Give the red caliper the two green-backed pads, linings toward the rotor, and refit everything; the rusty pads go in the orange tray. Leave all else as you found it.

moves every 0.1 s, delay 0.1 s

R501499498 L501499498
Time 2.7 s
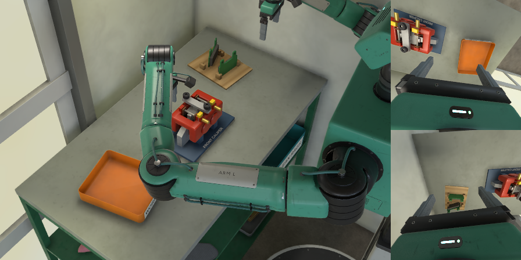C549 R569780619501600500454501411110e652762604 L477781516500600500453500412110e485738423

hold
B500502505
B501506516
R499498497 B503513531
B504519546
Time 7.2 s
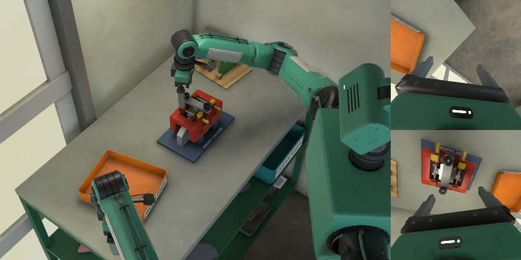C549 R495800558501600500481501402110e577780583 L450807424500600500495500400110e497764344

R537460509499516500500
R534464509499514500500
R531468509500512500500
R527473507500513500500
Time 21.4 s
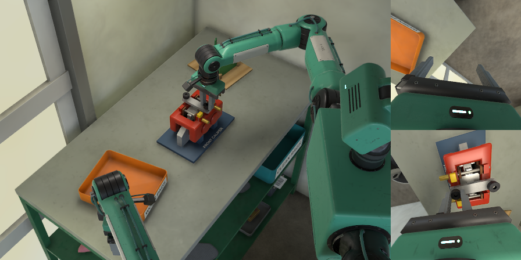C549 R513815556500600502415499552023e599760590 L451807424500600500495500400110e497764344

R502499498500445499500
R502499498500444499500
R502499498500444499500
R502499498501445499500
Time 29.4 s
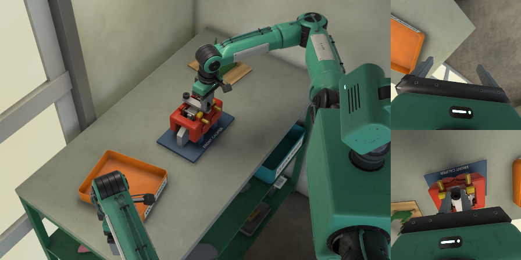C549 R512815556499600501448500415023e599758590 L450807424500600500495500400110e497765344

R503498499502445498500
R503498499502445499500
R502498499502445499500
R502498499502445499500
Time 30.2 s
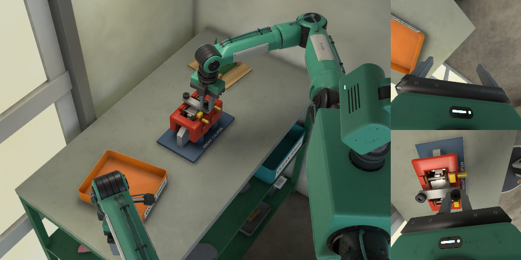C549 R512815555500600501590500457023e599758590 L450807424500600500495500400110e497765344

R502498500501445500500
R502498500501445499500
R502498499501445499500
R502498499501445500500
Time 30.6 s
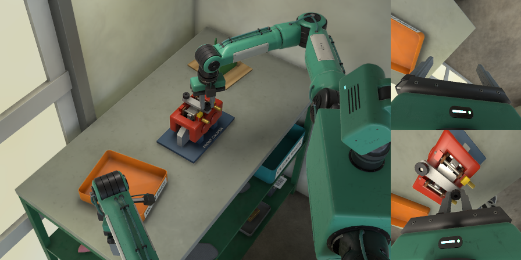C549 R512815555500600501593499538023e599758590 L451807424500600500495500400110e497765344

R502498499501444499500
R502498499501444499500
R502498499501445500500
R502498499501445499500
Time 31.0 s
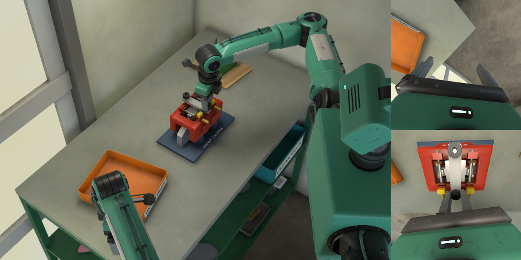C549 R513815556500600501524499597023e599757590 L450807424500600500495500400110e497765344

R502498499502448499500
R501498499501468500500
R501498499501489500500
R501498499501498500500
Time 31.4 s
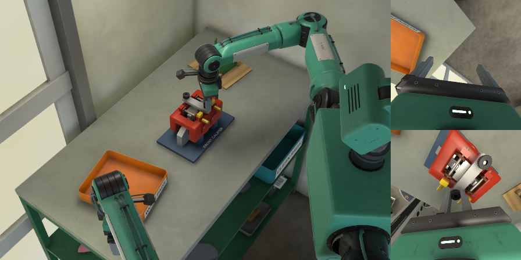C549 R513815556500600501475499597023e599758590 L450807424500600500495500400110e497765344

hold
R502498499501500500510
hold
hold
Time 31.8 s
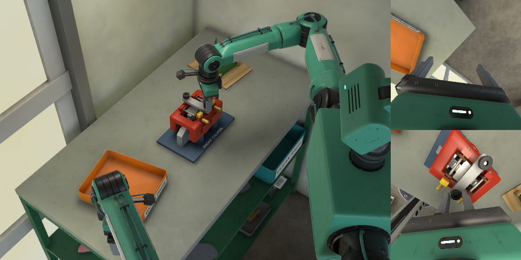C549 R513815556501600501474499597033e599758590 L450807424500600500495500400110e497765344

R501499499
R501500499500504500500
R501499500500523501500
R501499500500544501500
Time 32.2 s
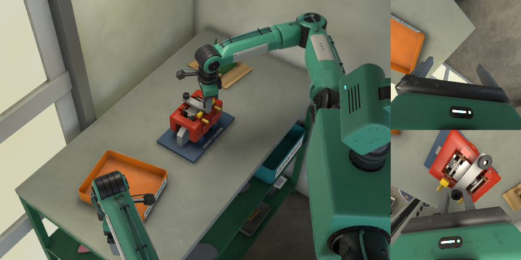C549 R512815556500600501489499599033e599758590 L450808424500600500495500400110e497765344

R502499499500554501500
R502499499500555501500
R501499499500555500500
R501499499500556500500
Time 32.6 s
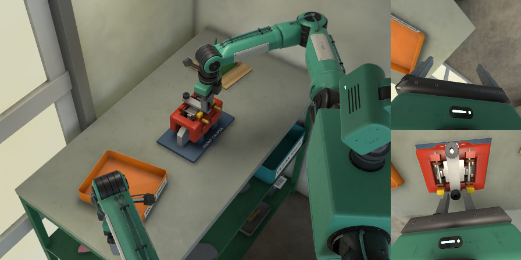C549 R513815556500600502565498576033e598758590 L451807424500600500495500400110e497765344

R501499499500555501500
R502499499500555501500
R502499499500555501500
R502499499500555501500
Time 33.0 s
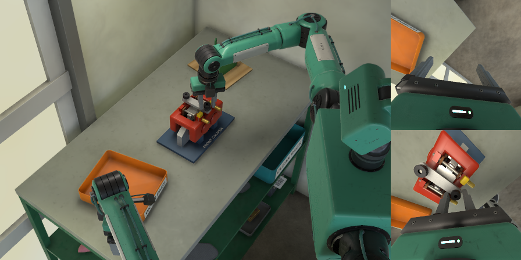C549 R513815556500600502600500502033e599758590 L451807424500600500495500400110e497765344

R501499499500555501500
R501498499500555501500
R501498499499556501500
R502499499499556501500
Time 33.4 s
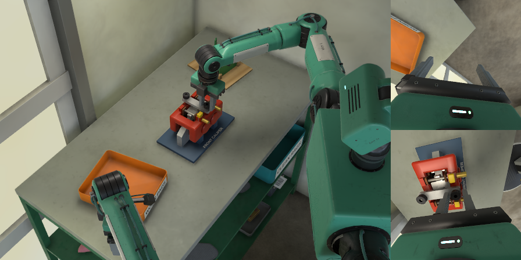C549 R512815555500600502569501427033e599758590 L450807424500600500495500400110e497765344

R502499500500555500500
R502499499500555500500
R501499499500555501500
R501499499500555501500
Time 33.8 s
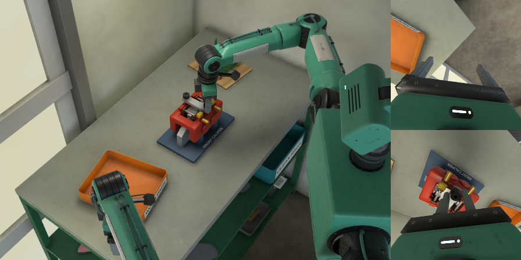C549 R513815555501600502502502400033e598759590 L450807424500600500495500400110e497765344

R501499499500555501500
R501499499500555501500
R502499499500555501500
R502499499500556501500
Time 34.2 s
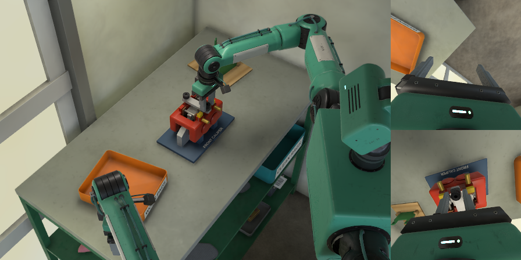C549 R512815555501600502428502431033e598760590 L450807424500600500495500400110e497765344

R501499499500556501500
R501499500499555501500
R502499500499555501500
R502498499500555501500
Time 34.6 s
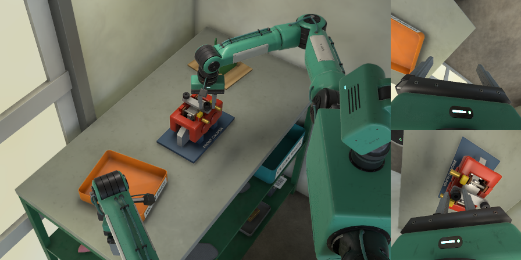C549 R513815556501600501402500518033e599759590 L450807424500600500495500400110e497765344

R501498499500555501500
R501499499500551501500
R501499499500532501500
R502499499500512500500
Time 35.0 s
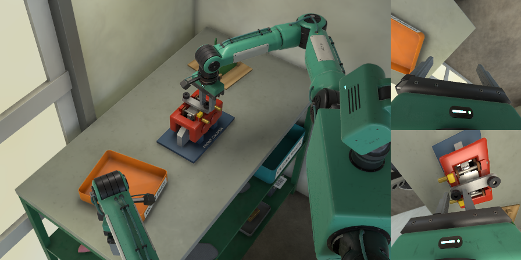C549 R512815556500600501436499577033e599759590 L450807424500600500495500400110e497765344

hold
R501499499500500500467
hold
hold
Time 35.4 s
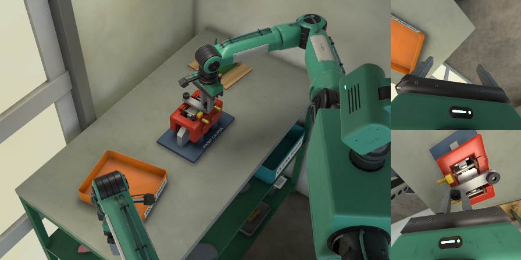C549 R513815556501600501437499578024e599759590 L450807424500600500495500400110e497765344

hold
R502499499500496500500
R502498499500476500500
R502498499501455500500
R502498499501447500500
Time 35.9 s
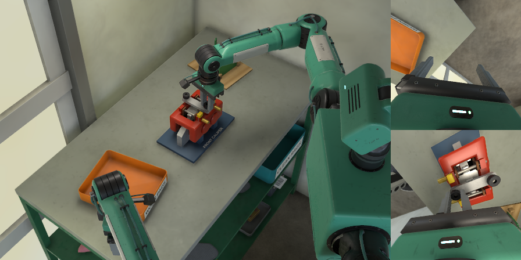C549 R513815556500600501420499560023e599759590 L450808424500600500495500400110e497765344

R502498499501445499500
R502498499501445499500
R502498498501445499500
R502498498501445499500
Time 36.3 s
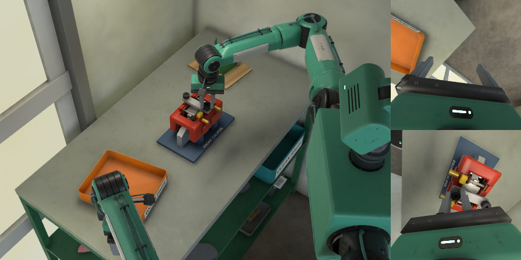C549 R512815556500600501400500492023e599759590 L450807424500600500495500400110e497765344

R502498499501444499500
R502498499501444499500
R503498499501445499500
R503498499501445499500
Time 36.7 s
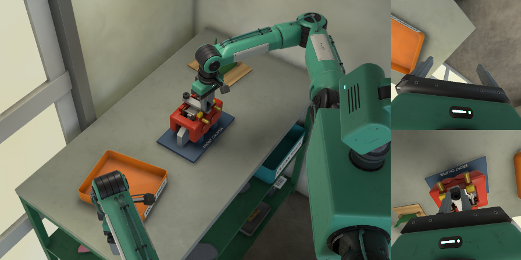C549 R512815556500600501448501415023e599757590 L450807424500600500495500400110e497765344

R503498499501445499500
R503498499502445499500
R503498499502445499500
R503498499502444499500
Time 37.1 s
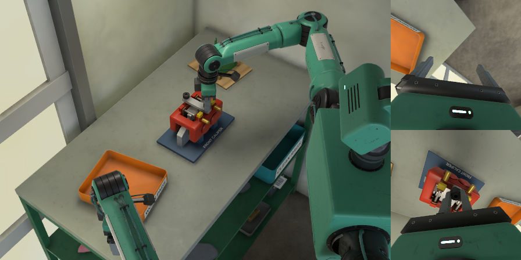C549 R512815555500600500528500404023e599757590 L450808424500600500495500400110e497765344

R502498499502444499500
R502498499502445499500
R502498499502445500500
R502498500502444500500
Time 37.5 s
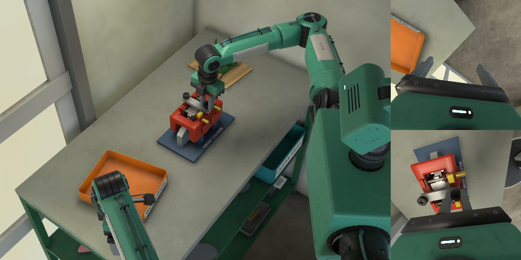C549 R512815555500600501590500456023e599758590 L450807424500600500495500400110e497765344

R502498500502444500500
R502498500501445500500
R502498500501445500500
R502498499501445500500
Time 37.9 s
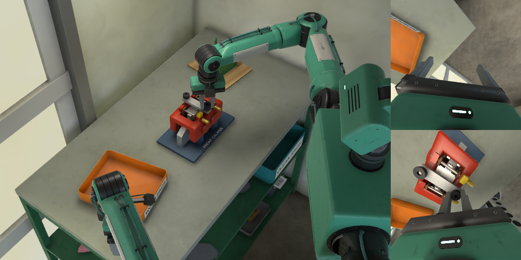C549 R512815555500600501596499528023e599758590 L450807424500600500495500400110e497765344

R502498499501445499500
R502498499501445499500
R502498499502444500500
R502498499502444500500
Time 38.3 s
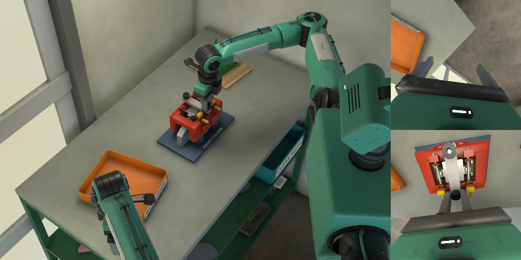C549 R513815556500600501534499594023e599757590 L450807424500600500495500400110e497765344

R502498499501449499500
R502498499501468499500
hold
R502498499501498500500
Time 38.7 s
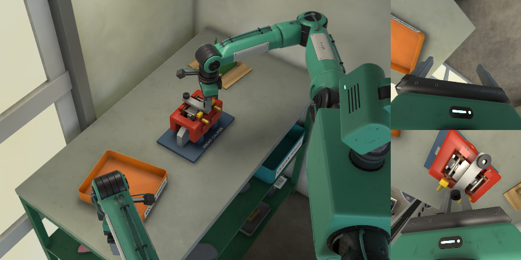C549 R513815556500600501475499597023e599757590 L450807424500600500495500400110e497765344

hold
hold
R501498499501500500510
hold
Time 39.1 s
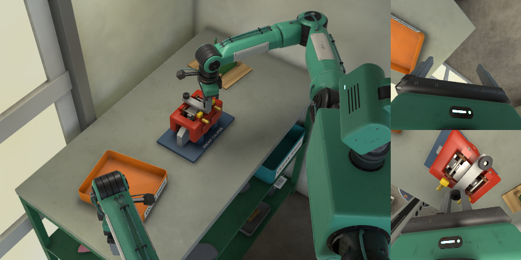C549 R513815556500600501474499597023e599757590 L450807424500600500495500400110e497765344

hold
hold
R502500499501504500500
R502500499500524500500
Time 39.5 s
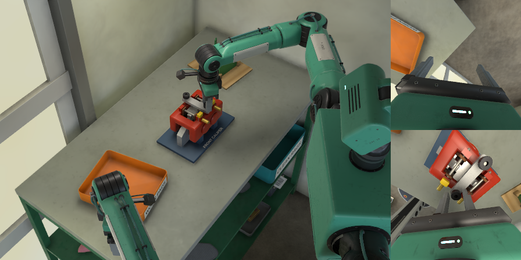C549 R512815556500600502475499597033e599758590 L450807424500600500495500400110e497765344

R502499499500544500500
R501498499500553501500
R501499499500555501500
R502499500500556501500
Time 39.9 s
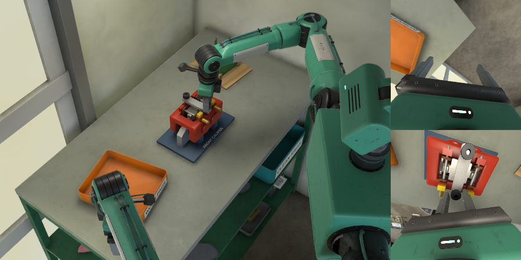C549 R513815555500600502528498596033e599758590 L450807424500600500495500400110e497765344

R502499500500556501500
R501499499500555501500
R501499499500555501500
R501499499499555501500
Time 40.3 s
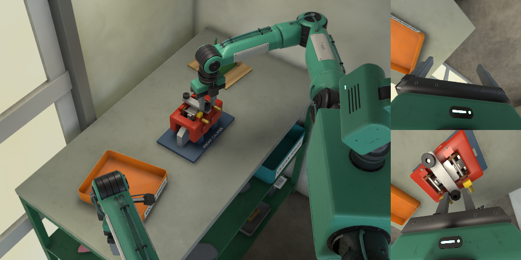C549 R513815556500600502594499533033e599758590 L451807424500600500495500400110e497765344

R502498499499555501500
R502498499500556500500
R501499499500556500500
R501500499500555501500
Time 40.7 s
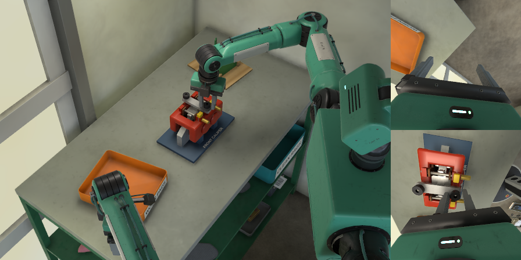C549 R513815555500600502588500452033e598758590 L451807424500600500495500400110e497765344

R501499499500555501500
R502498499500555501500
R502499499500555501500
R502499499500555501500
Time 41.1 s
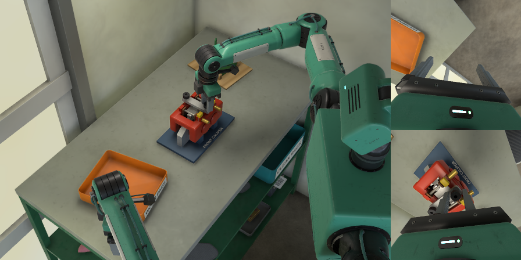C549 R513815556500600502523502403033e599758590 L450807424500600500495500400110e497765344

R501499499499556501500
R501499499499555501500
R501499500500555501500
R501499499500555501500e498511499
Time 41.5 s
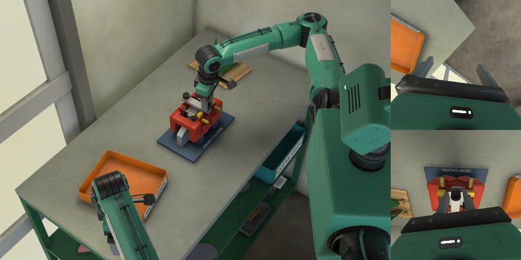C549 R513815555500600502452502412033e599758590 L450807424500600500495500400110e497765344

R501499499499555501500
R502499499499555501500
R502498500500556501500
R502498499500556500500
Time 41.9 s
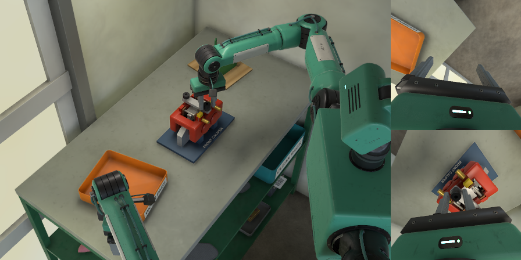C549 R513815555500600501403500476033e599759590 L450807424500600500495500400110e497764344

R501499499500555500500
R501499499500555501500
R501499499500552501500
R502499499500532501500
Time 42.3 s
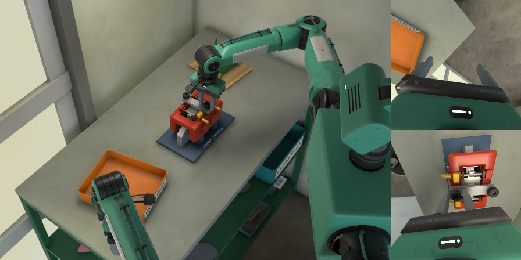C549 R513815556501600502423499564033e598761590 L450808424500600500495500400110e497764344

hold
hold
R501499499500500500467
hold
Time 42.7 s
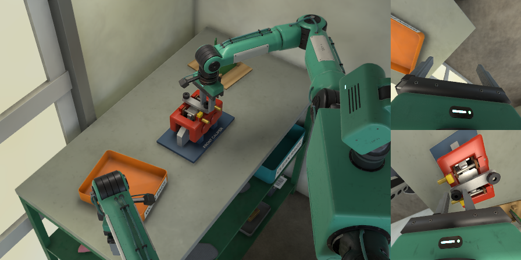C549 R513815555500600502437499577033e599760590 L451807424500600500495500400110e497764344

hold
hold
R502499499500496500500
R502499499500477500500
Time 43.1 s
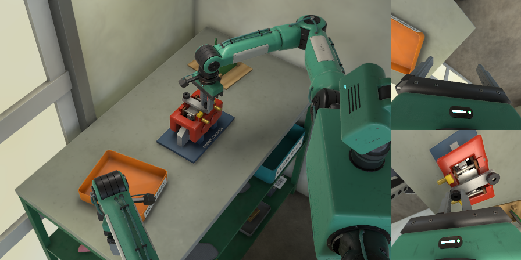C549 R512815556500600502437499578023e599760590 L450807424500600500495500400110e497764344

R502499499501456499500
R502498499501447499500
R502498499500445499500
R502498499500444499500
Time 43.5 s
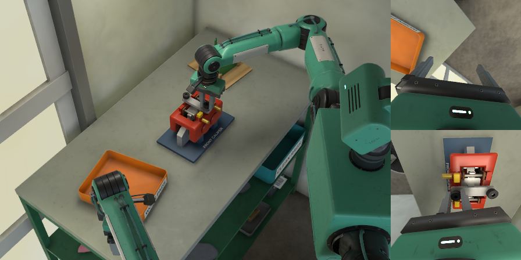C549 R512815556500600502403500523023e599760590 L450807424500600500495500400110e497764344

R502498499501445499500
R502498499501445499500
R502499499500445499500
R502499499500445499500
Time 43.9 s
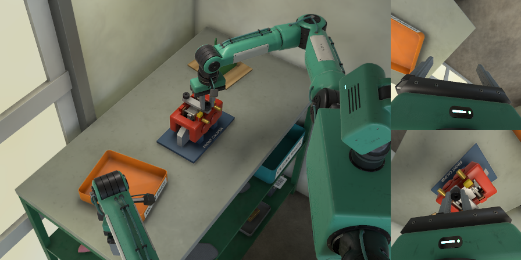C549 R512815555500600502418501443023e599759590 L450807424500600500495500400110e497764344

R502498499500445499500
R502498499500445499500
R502498499500444500500
R502498499501444500500
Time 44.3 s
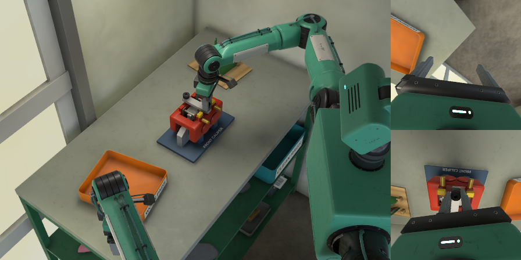C549 R513815555501600502476502403023e598759590 L450807424500600500495500400110e497764344

R502498499501445499500
R501499499500445499500
R502499499500445499500
R502498499501445499500
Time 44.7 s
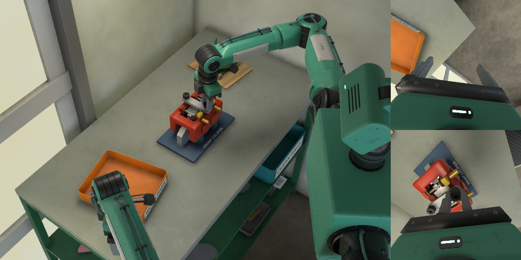C549 R512815556500600501565501424023e599758590 L450807424500600500495500400110e497764344

R502498499501444500500
R502498499500444500500
R502498499500445499500
R501498499501445499500
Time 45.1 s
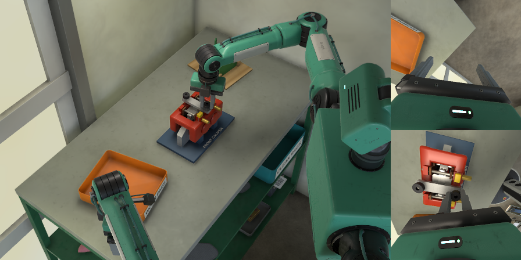C549 R513814556500600502600500497023e599758590 L450807424500600500495500400110e497764344

R501499499500445499500
R501498499500445499500
R502498499500445500500
R502499499500445500500
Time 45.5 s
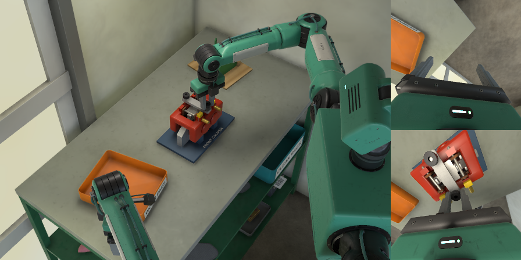C549 R513814555501600502569498572023e599758590 L450807424500600500495500400110e497764344

R502499499501445500500
R501498499501444499500
R501498499500448499500
R501499499500468500500
